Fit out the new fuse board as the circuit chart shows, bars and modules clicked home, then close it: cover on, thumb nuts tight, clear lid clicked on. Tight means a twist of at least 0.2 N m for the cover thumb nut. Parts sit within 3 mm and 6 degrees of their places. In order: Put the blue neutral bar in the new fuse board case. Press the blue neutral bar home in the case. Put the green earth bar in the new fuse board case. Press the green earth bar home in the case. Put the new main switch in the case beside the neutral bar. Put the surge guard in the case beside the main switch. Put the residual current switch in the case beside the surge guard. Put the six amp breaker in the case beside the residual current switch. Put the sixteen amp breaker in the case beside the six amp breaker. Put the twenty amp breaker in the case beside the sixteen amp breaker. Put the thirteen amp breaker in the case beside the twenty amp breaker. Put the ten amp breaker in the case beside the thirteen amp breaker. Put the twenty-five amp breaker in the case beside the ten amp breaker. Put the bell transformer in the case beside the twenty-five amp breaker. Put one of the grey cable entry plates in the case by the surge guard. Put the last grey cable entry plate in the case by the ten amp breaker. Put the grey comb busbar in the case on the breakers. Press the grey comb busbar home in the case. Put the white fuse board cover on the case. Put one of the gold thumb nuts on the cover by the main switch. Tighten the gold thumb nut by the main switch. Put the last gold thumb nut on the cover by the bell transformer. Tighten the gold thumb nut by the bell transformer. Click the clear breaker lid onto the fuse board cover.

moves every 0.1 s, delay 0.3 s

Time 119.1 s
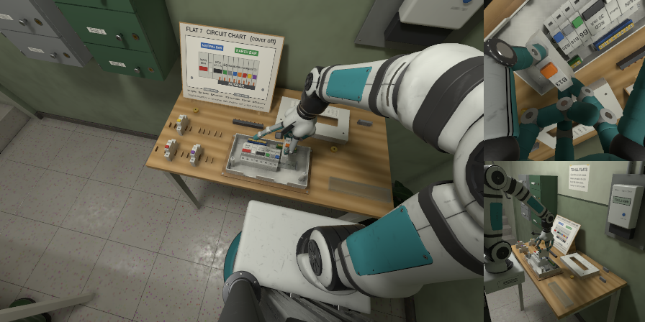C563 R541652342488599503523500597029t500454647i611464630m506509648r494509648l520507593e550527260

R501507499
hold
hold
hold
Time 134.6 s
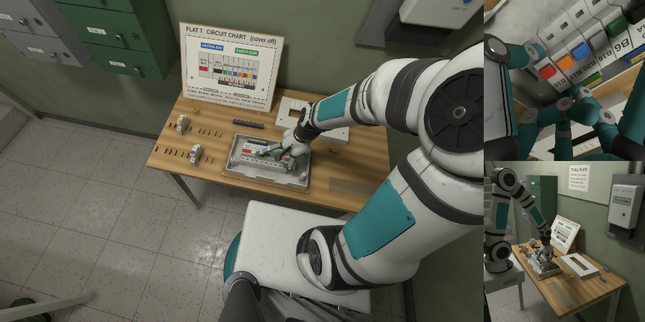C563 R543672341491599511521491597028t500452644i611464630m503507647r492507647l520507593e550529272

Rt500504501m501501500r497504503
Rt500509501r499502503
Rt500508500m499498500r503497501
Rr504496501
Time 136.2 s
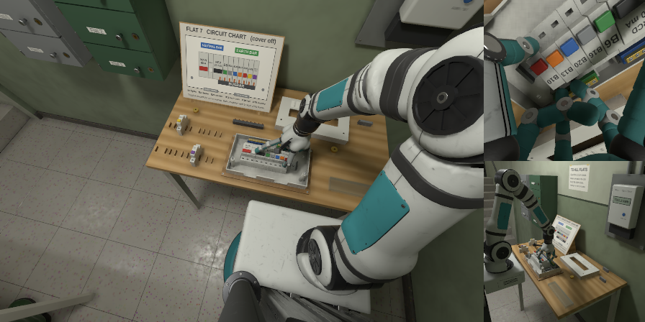C563 R542672342489599502523501597045t500444645i611464630m508514647r486514647l520507593e550531277

R499507497t500512498r509495499
R499500498t500513497r508496499
R500495498r503500502
R501494500m502498501r497503503
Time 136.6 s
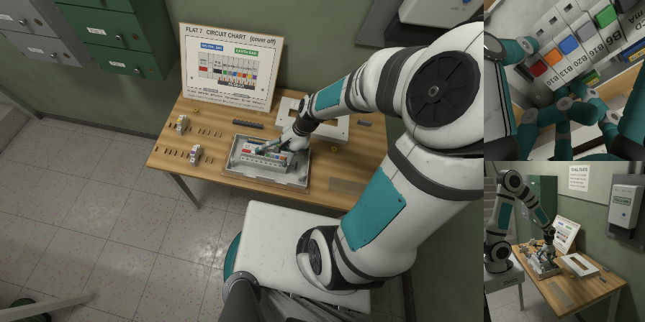C563 R542673343489599502524501597039t500444645i611464630m508514647r491508645l520507593e550531279

Rt500507499m500499500r491506503
Rt500504500r489504501
Rt500501500r492505500
R501498501501500500500t500498501r499501500
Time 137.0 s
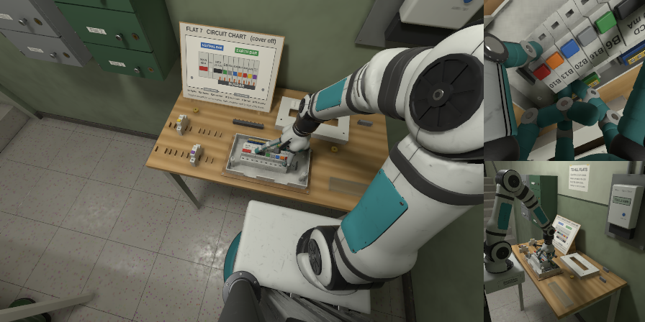C563 R542672342489599501523502597035t500449644i611464630m509514647r495507647l520507593e550531277

R500498496507500499500t500496501r503500500
R500498491512500497500t500496500
R501501492509500498500
R501506496t500497501r501500499
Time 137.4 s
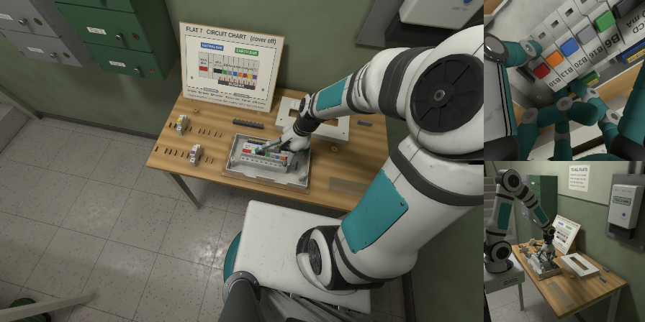C563 R542672342489599502523501597042t500447645i611464630m509513647r486512648l520507593e550531277

R501511499t500496502r502500498
R502514500t500495503
R501514499r501502500
R501512498t500498504r501505503
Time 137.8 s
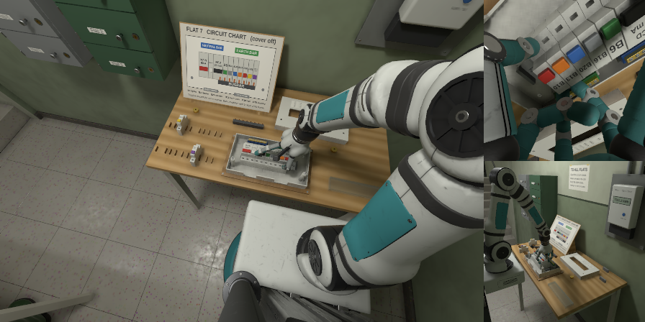C563 R542672341491599513523489597042t500445644i611464630m509513647r489512648l520507593e550529271

R501505498t500500503m500500499r500508505
R500499498t500502502m499501499r501509505
R500498499t500503499m499501498r500511505
Rt500503497m500501500r499513506
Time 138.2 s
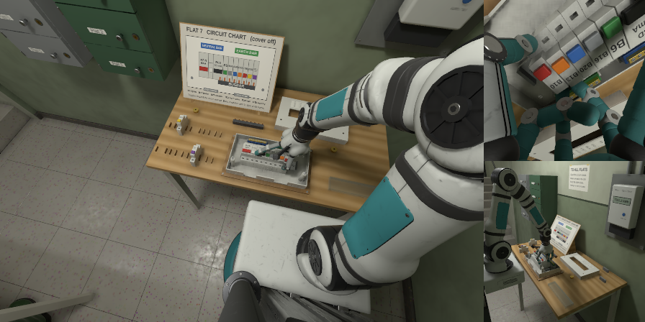C563 R542672341491599511524492597042t500441646i611464630m509513647r491509644l520507593e550529273

Rt500500498m500500501r495511505
Rr493508504
Rr490504502
R501497500m500499500r489499499
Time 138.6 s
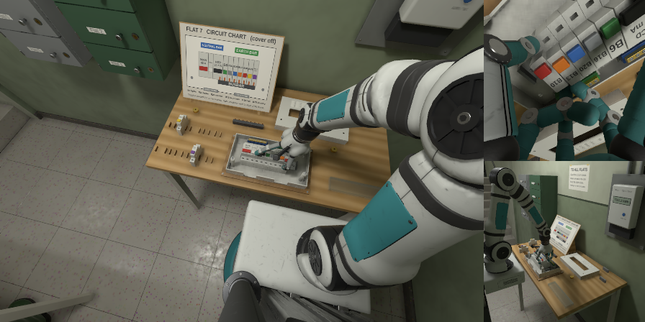C563 R542671340491599512524490597042t500445647i611464630m509514646r493514648l520507593e550529270

R502490500r488496498
R502485499t500499500r498494497
R501484499t500498500r506497498
R499488495497500501500m501500500r509500499
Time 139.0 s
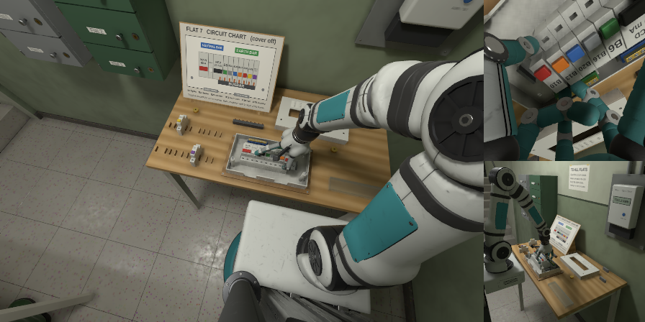C563 R542671341491599513523489597047t500444646i611464630m509514647r486517650l520507593e550529269

R495494487491500502500
R495499485490500502500r504500500
R498503491494500501500t500499501
R500505497r501500500
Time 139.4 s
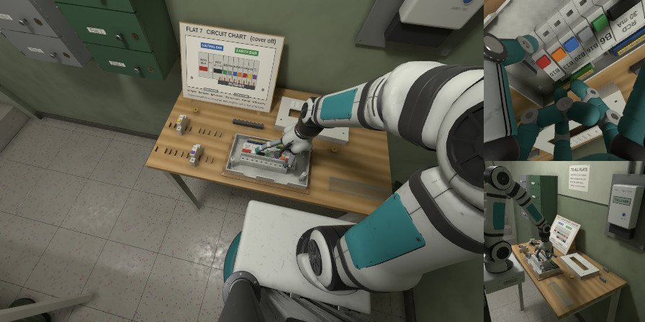C563 R542665340491599512523491597045t500442646i611464630m509513647r487513647l520507593e550528264

R501506499
R501507499
R501509499
R500510498r497502502
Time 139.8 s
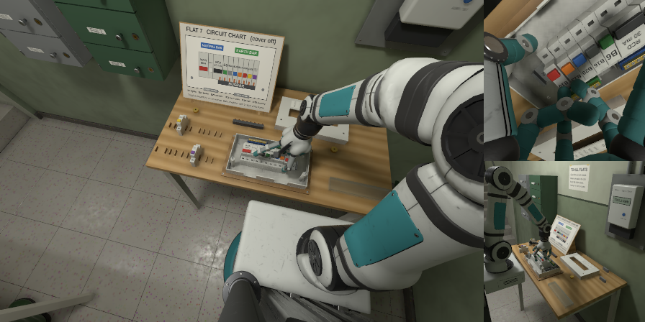C563 R540666336489599502523501597045t500441647i611464630m510513647r490513647l520507593e550528266

Rr494505505
R499505496
R499498496m499502501r493507506
R500494496r493508506
